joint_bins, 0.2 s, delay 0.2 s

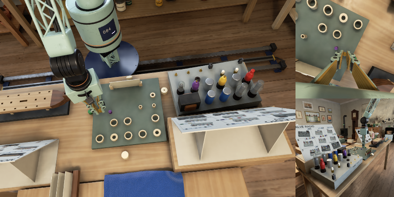R joints 34 38 112 0 29 -11, 620 -400 55, 0 0 -100, -39 -92 0, 14. Torso joints 11. Base. Camera 1109 -458 880, -39 27 -88, 68 73 -8

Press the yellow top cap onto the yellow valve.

119 122 118 128 145 129 0 128 128 128 128
